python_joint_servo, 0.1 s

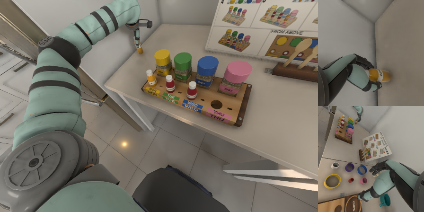R joints 127 101 -68 58 -108 133 85, 505 -503 1091, 0 0 -100, 68 74 0, 64, tips 12 1 105, 18 78 105, 4 78 105. L joints 101 81 -75 71 90 -93 78, 675 515 856, -16 21 -97, -79 -61 0, 40, tips 12 -13 104, 18 -65 105, 4 -66 105. Torso joints 79. Base. Head 33 40. Camera 253 46 1149, 35 42 -84, 51 -84 -20
right.servo_j([2.217, 1.759, -1.181, 1.018, -1.888, 2.327, 1.484])
right.gripper.move(0.064)
right.move_thumb(0.012, 0.001, 0.105)
right.move_index(0.018, 0.078, 0.105)
right.move_middle(0.004, 0.078, 0.105)
left.servo_j([1.755, 1.409, -1.302, 1.236, 1.562, -1.628, 1.357])
left.gripper.move(0.040)
left.move_thumb(0.012, -0.013, 0.104)
left.move_index(0.018, -0.065, 0.105)
left.move_middle(0.004, -0.066, 0.105)
torso.move(0.079)
base.move(0.000, 0.000, 0.000)
head.move(0.578, 0.702)

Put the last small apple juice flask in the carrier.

left.servo_j([1.754, 1.410, -1.302, 1.236, 1.561, -1.627, 1.357])
left.gripper.move(0.019)
left.move_thumb(0.012, -0.025, 0.104)
left.move_index(0.018, -0.053, 0.105)
left.move_middle(0.004, -0.054, 0.105)
